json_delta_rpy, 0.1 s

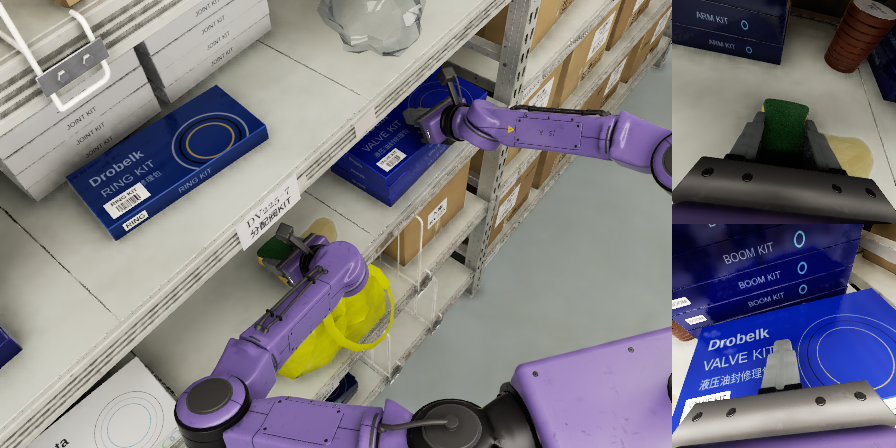R 768 79 1010, 76 41 -50, 47 -88 0, 0. L 570 398 922, 66 47 -58, 58 -81 0, 49. Camera -91 356 1900, 58 -6 -81, -22 -97 -8

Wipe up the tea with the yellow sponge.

{"left": {"position": {"x": 1.7, "y": -2.7, "z": -0.3}, "grip": 0.50}}
